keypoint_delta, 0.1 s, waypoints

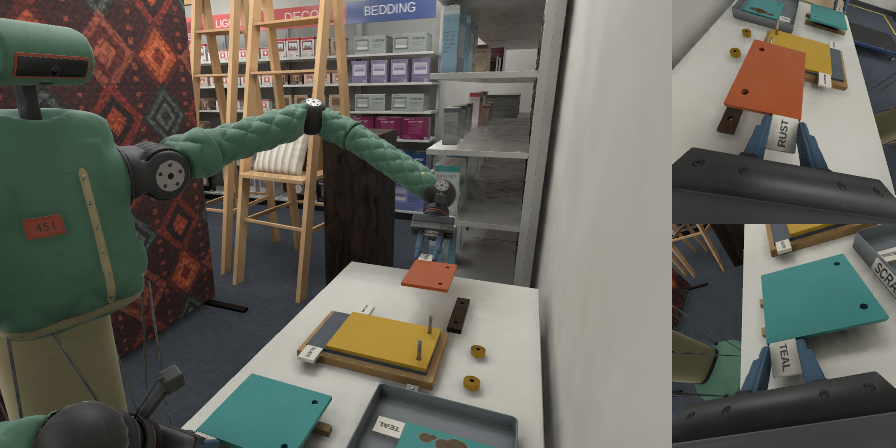R -207 488 506, 30 65 70, 92 0 -40, 35. L 229 422 1052, -31 63 -71, -92 0 39, 35. Camera 530, 0 30 95, 100 1 0

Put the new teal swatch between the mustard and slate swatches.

R499461500511498496493498504 L499499500509500496491501504
